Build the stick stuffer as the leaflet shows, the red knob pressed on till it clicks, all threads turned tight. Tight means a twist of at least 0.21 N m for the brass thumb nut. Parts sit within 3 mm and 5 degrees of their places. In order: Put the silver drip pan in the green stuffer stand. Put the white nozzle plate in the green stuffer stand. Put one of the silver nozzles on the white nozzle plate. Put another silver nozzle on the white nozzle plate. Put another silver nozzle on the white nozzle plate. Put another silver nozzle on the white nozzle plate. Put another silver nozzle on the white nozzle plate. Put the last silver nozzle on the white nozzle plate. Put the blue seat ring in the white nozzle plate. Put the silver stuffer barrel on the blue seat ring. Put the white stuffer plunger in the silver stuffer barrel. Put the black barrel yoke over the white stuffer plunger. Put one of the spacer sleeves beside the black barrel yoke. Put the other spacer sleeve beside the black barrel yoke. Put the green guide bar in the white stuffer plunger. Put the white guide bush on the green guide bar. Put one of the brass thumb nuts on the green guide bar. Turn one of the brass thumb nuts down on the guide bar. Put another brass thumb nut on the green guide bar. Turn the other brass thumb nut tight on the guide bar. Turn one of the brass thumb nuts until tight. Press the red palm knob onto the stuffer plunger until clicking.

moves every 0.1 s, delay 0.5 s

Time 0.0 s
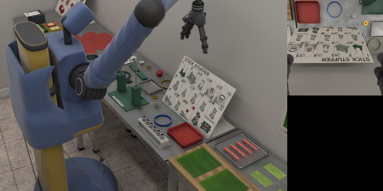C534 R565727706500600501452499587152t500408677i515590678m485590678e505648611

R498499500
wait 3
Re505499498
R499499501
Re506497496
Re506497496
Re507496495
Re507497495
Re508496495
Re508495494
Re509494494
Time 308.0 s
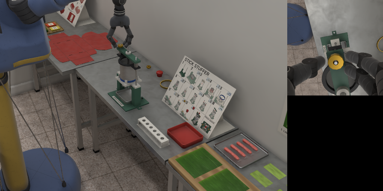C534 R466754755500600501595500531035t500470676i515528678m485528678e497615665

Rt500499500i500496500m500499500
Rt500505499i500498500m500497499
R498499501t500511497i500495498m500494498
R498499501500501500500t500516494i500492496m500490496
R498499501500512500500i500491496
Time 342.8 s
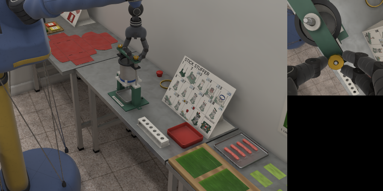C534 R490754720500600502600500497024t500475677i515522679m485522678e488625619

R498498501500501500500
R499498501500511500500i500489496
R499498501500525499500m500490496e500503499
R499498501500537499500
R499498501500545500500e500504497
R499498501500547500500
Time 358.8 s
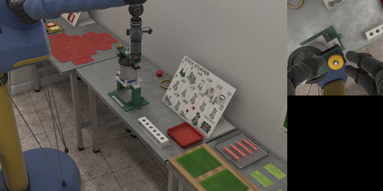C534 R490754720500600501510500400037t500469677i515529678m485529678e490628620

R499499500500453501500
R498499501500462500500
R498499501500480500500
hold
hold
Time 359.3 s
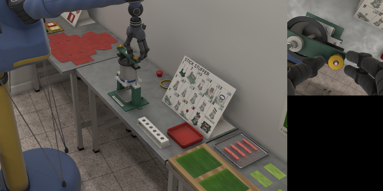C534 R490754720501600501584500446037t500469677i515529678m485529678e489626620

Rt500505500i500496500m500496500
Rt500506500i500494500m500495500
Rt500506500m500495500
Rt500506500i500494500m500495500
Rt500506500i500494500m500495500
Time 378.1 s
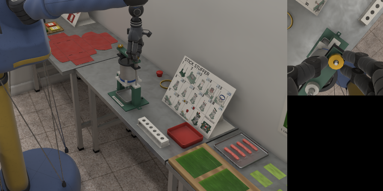C534 R490755720500600501459501409024t500475677i515523679m485520679e490630620

Rt500525489i500481493m500481492
R498498500500507500500t500528487i500479492m500479491
R498498500501517500500
R498498500501523500500t500528487e498503494
R498498500500526500500m500478491
R498498500500520500500
hold
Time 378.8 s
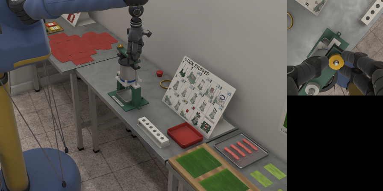C534 R490755720500600501457501410020t500477676i515521678m485519678e490630619

hold
Rt500526489i500484494m500480492
Rt500512496i500492498m500491497
Rt500499500i500501500m500501500
Rt500498500i500502500m500502500
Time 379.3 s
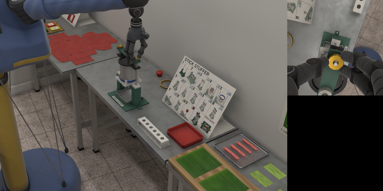C534 R490755720500600502428501431019t500477676i515519677m485519678e490631618

R498498501t500498500i500503500m500503500
Rt500497500i500504500m500504500
Rt500494500i500507500m500509500
Rt500494500i500507500
Rt500498500m500505500
hold
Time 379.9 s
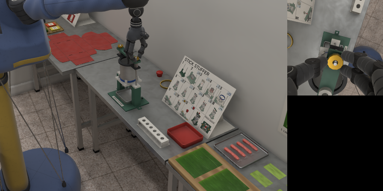C534 R490755720500600502427502431024t500474677i515521678m485521678e489631618

hold
hold
R499498500500492500500
R499497500500483500500
R498498500500476500500e498497499
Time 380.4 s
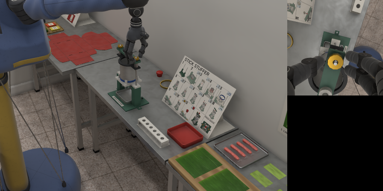C534 R490755720500600502427501431038t500469677i515529678m485529678e490631618

R498500501500473499500
R498499502500482499500
R498499501
hold
hold
hold
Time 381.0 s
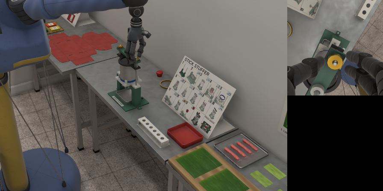C534 R490754720500600502449502414037t500469677i515529678m485529678e489630618

Rt500505500i500496500m500494500
hold
Rt500505500i500496501m500494500
Rt500505500i500496501m500494500
Rt500501500i500495500m500494500
Ri500494500m500494500
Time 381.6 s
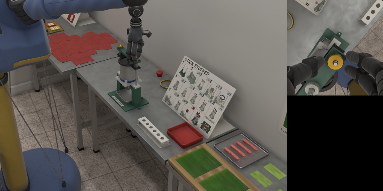C534 R490755720500600502458502409037t500469677i515529678m485529678e489630618

Ri500494499m500499499
Rt500508498i500495498m500495498
Rt500519493i500488495m500488495
Rt500523491i500485494m500484494
Rt500523490i500483493m500484493
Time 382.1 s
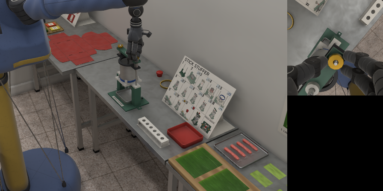C534 R490755720501600502458502409025t500475677i515523679m485521679e489630618

R498498500500500500500t500525489i500480492m500482493
R498498500500505500500t500527488i500478491m500480492
R499498500500514501500t500529487i500477491m500479492
R498497501500522501500t500528487
R498497501500527500500m500478491
R496497502500522500500
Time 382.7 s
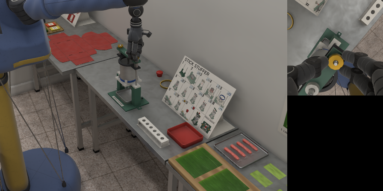C534 R490755720501600501458502409021t500476676i515522678m485518678e489630619

R495497503501512501500i500481491m500475489
R495497504501504501500e499502496
Re499501497
Rm500475490
Rt500514495i500491496m500487496
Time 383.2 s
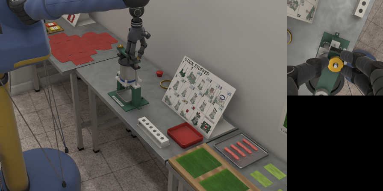C534 R491755719501600500432501427020t500477676i515518678m485521678e490631619

Rt500499500i500500499m500499500
Rt500498500i500502500m500501500
Rt500497500i500503500m500502500
Rt500497500i500505500m500503500
Rt500493500i500510500m500507500
Ri500510499
Rt500498500
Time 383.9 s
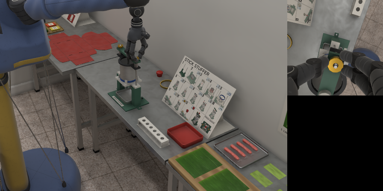C534 R491755719501600500429500430021t500477676i515518678m485522678e490630619

Ri500502500
Rt500501500
hold
Rm500500499
hold
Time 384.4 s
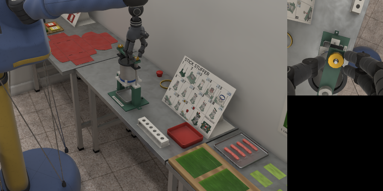C534 R490754720500600501428501431037t500469676i515528678m485528679e490631619

hold
R499489500
R498480500
R497480503500498500500
R496484507500495500500
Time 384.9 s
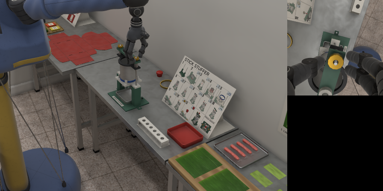C534 R490754720500600501428501431038t500469676i515530678m485530678e490631619

R495485515500488500500e501489511
R492485522500480500500e503485519
R490484528500472500500
R488484529500468500500
R486486527500467500500
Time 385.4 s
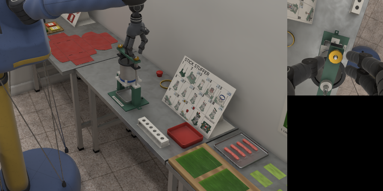C534 R490748720500600501429501429038t500469676i515530678m485530678e489629617

R485489526500466500500e504488524
R484491525500466500500e503487524
R482493524500466500500e504492523
R480498523501466500500e504495522
R478504521501467500500e504497524
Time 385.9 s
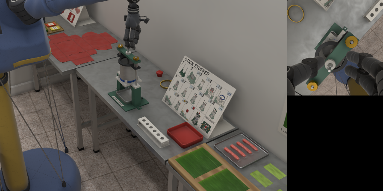C534 R485740733500600501468501405038t500469676i515530678m485530678e491621629

R478510520500467500500
R478515519500467500500
R482518518500472501500
R487519516500478500500
R492518510501487500500e506511514
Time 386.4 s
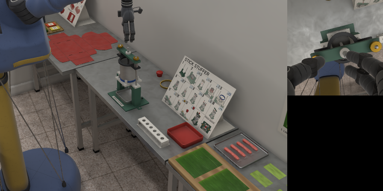C534 R476738746500600501532501405038t500469676i515530678m485530678e493614644

R495516504501494500500e505511505
R497514500e504511500
R498511500
R499504501
hold
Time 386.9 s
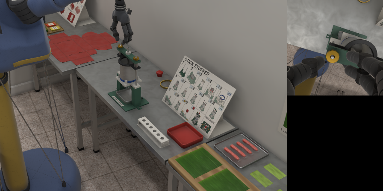C534 R468748755500600500574500433038t500469676i515530678m485530678e497616661

hold
hold
hold
R498500500
R497501500
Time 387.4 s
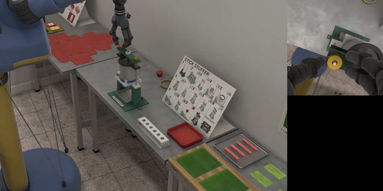C534 R467753756500600501576501435038t500469676i515530678m485530678e498620663

R497501501
hold
R498499501
hold
Rt500504500i500496500m500497500
Ri500495500m500496500
Rt500504500i500495500
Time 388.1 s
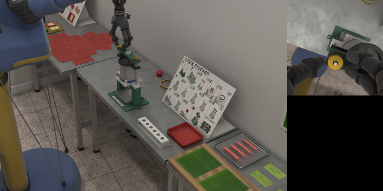C534 R467754756500600501576501435038t500469676i515530678m485530678e499620664

Rt500504500i500495500m500496500
Rt500504500i500495500m500496500
Rt500501500i500495500m500496500
Rt500499500i500495500m500496500
Ri500499500m500496500
Rm500496500
Rt500504499i500497499m500499500
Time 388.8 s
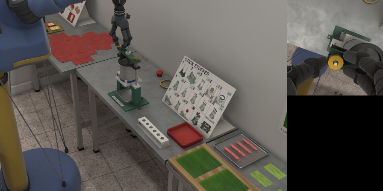C534 R467754756500600501576501435028t500474676i515524678m485526678e499620664

Rt500509498i500493498m500496499
Rt500511497i500492498m500495498
R498499500500502500500t500509497m500494498
R498499500500514500500t500509497i500491497m500493497
R499499500500528500500m500493498
R499499500500539500500t500510497i500491497m500492498e502506495
R498499500500545500500t500512496i500490497m500491497
R498499500500548500500t500513496m500490497e502507495
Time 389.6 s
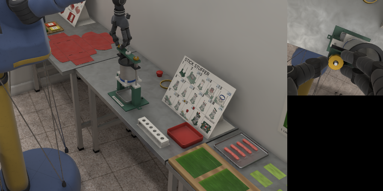C534 R467754756500600501576501435022t500476676i515520678m485521678e499620664

R498499500500549500500
R498499500500549500500i500490496e501506497
R497499500500549500500
R497499501499549500500
R497499501499549500500e503508497
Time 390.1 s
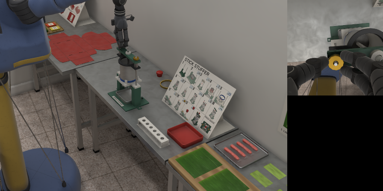C534 R467754756500600501532501405020t500477676i515519678m485521678e499622663

R497499501500549500500
R497499501500549500500e501505496
R498499501500549500500
R498499501500549500500
R498499501500550500500e501507497
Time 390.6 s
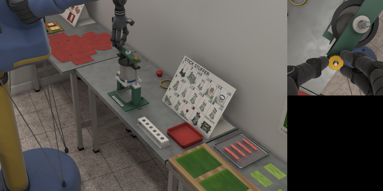C534 R467754755500600501445501416020t500477676i515518678m485520678e500625662

R498499502500550500500
R498499502500549500500
R498499502500549500500e502507495
R498499502500549500500
R498499501500550500500e501506496
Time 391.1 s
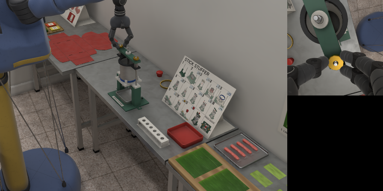C534 R467754755500600502400500492020t500477676i515518678m485520678e501628660

R499499501500550500500i500492498m500490496
R500499502500549500500t500513495i500495499e501506495
R501500502500550500500
R501500502500550500500e501506495
R501501501500546500500i500498500m500488496
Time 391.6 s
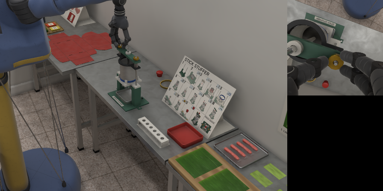C534 R467754755500600501432499573020t500476677i515517677m485520678e502631660

R502501500500529499500i500501501m500486495
R503501499500512499500
Ri500505501m500484494
Ri500499499m500488496
Rt500508497m500491497
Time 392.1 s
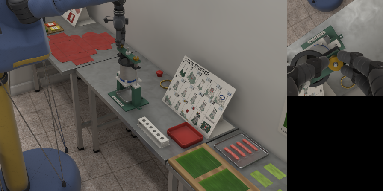C534 R466754755499600501516499599017t500478676i515512676m485522678e502633660

Rt500503499i500498500m500498500
Rt500499500i500499500m500501501
Rt500498500i500501500m500503500
Rt500497500i500502500m500504500
R502501499t500496500i500504501m500505500
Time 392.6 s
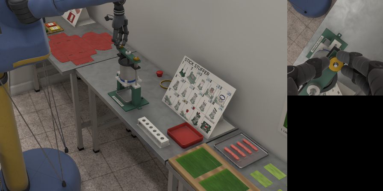C534 R466754755499600501541499591016t500479675i515512676m485522677e502634659

Rt500493500i500517502m500505500
Rt500493501i500522503m500502500
Rt500497501i500522503
Rt500500501i500509502
Ri500499501
R498499501e499495498
R499500500e498491499
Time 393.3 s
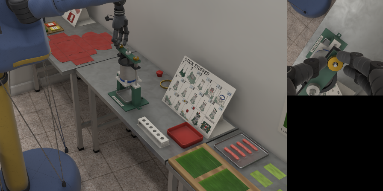C534 R466754755499600501541499591027t500472676i515515675m485528678e502634659

Ri500498500e499496497
hold
hold
hold
hold
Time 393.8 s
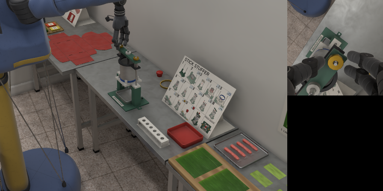C534 R467754755500600501542499591038t500469677i515531678m485529678e502633660

Rt500504500i500495500m500496500
Rt500505500i500494500m500495500
Rt500505500i500494500m500495500
Rt500505500i500494500m500495500
Rt500505500i500494500m500495500
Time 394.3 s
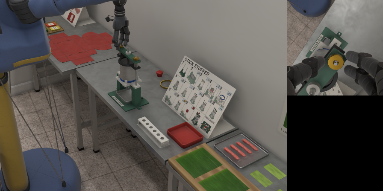C534 R467755755500600501542499591037t500470677i515529678m485529678e502631660

Rt500500499i500494500m500495500
Rt500499499i500499499m500495500
Rt500512496i500491496m500493497
Rt500523491i500484493m500486494
Rt500527489i500481493m500483493
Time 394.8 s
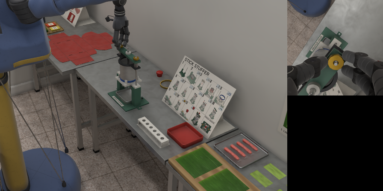C534 R467755755500600501542499591024t500475677i515522679m485523678e502631660

Ri500480492
Rm500483493
R499499501500502500500t500528488i500477491m500480492
R499499501500510500500t500528487
R499499501500519499500e500501499
R500499501499524499500
R499499501499525500500
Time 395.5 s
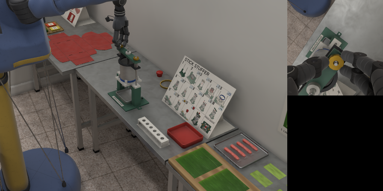C534 R467755755500600501541499591020t500477676i515520678m485520678e502631660

R499499502500517500500
R500499501500508499500
Ri500482492m500479491
hold
Rt500522491i500487495m500484494
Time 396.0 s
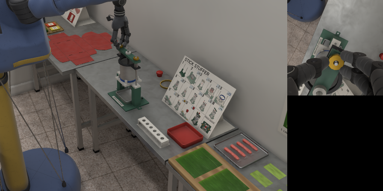C534 R467755755500600502561499579019t500477676i515519678m485519677e502632660

Rt500508497i500495498m500494498
Rt500499500i500501500m500501500
Rt500498500i500502500m500502500
R500499499500500500500t500497500i500503500m500503500
Rt500497500i500504500m500504500
Rt500493500i500511500m500507500
Rt500495500i500512500
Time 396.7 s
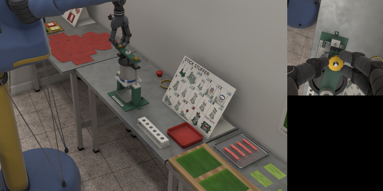C534 R466755755500600502572499569020t500477676i515517678m485521678e502633660

Rt500498500i500512500
Ri500504500
Ri500499500
Ri500497500
hold
